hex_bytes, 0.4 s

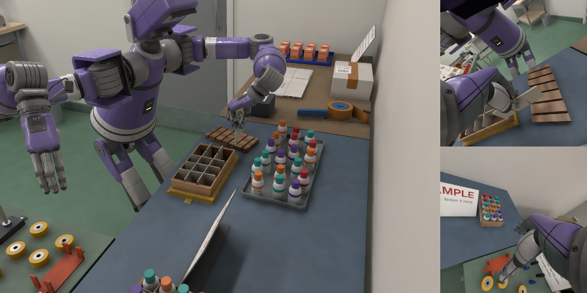R -379 467 647, 0 100 0, 40 0 -92, 96, tips 15 -12 123, 21 106 124, 4 106 125, -13 107 122. L 58 620 1135, -1 100 -1, 97 1 -26, 0, tips 15 -39 124, 23 -53 125, 6 -53 125, -10 -42 57. Base. Camera 741, -1 53 85, 100 2 0

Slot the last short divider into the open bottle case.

80080080080080080000080080080080080080080080080080080080072175C7D181B7D1453FFF800800800800800800800800800800800800800800800
